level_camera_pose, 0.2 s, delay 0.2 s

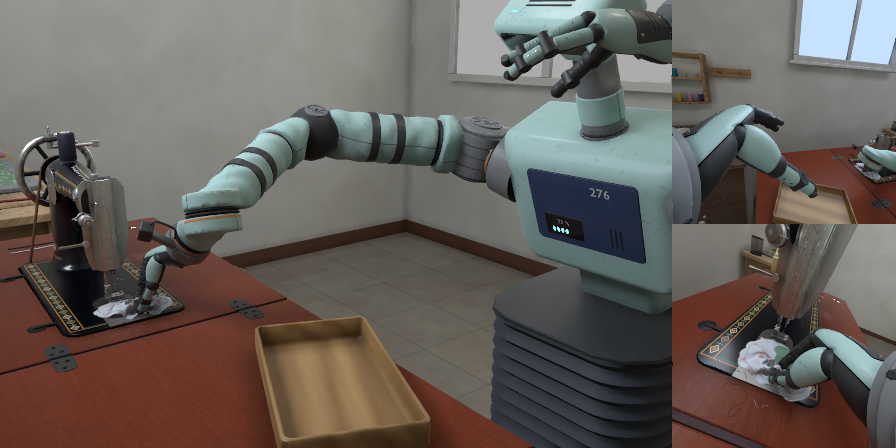R -295 371 882, -39 90 -21, -47 0 88, 0, tips 13 31 106, 14 43 105, 5 36 62. L 191 30 614, -69 56 45, 67 29 68, 81, tips 13 10 103, 18 -89 104, 3 -89 105. Camera 390, 0 27 96, 100 1 0
R426593470461590479453500588000t500500500i500500500m500500500 L548507403431556545567529568081t500500500i500500500m500500500

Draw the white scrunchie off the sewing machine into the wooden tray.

R427593470t501512496i502492497m500500497
